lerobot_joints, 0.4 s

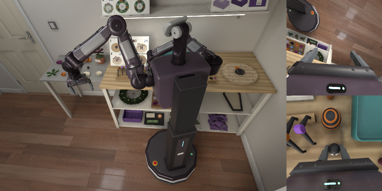R joints 96 -7 -125 72 -60 0 9, 541 37 34, 28 -8 -96, -29 -96 0, 36. L joints 156 8 93 113 40 51 127, 192 589 318, 0 0 -100, 0 100 0, 110. Torso joints 729. Base. Camera -606 296 1031, 67 -8 -74, -20 -98 -7
{"right_j1.pos": 96.4, "right_j2.pos": -7.2, "right_j3.pos": -125.1, "right_j4.pos": 72.4, "right_j5.pos": -59.5, "right_j6.pos": -0.4, "right_j7.pos": 9.3, "right_grip.pos": 32, "left_j1.pos": 155.8, "left_j2.pos": 7.6, "left_j3.pos": 93.0, "left_j4.pos": 112.8, "left_j5.pos": 40.1, "left_j6.pos": 51.1, "left_j7.pos": 126.5, "left_grip.pos": 100, "t1.pos": 728.7, "forward.pos": 0.0, "left.pos": 0.0, "turn_left.pos": 0.0}

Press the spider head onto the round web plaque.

{"right_j1.pos": 98.1, "right_j2.pos": -2.1, "right_j3.pos": -118.6, "right_j4.pos": 77.3, "right_j5.pos": -65.3, "right_j6.pos": -2.8, "right_j7.pos": 7.7, "right_grip.pos": 0, "left_j1.pos": 155.4, "left_j2.pos": 7.9, "left_j3.pos": 93.2, "left_j4.pos": 113.2, "left_j5.pos": 40.0, "left_j6.pos": 50.3, "left_j7.pos": 126.3, "left_grip.pos": 100, "t1.pos": 733.6, "forward.pos": -0.1, "left.pos": 0.0, "turn_left.pos": 0.0}
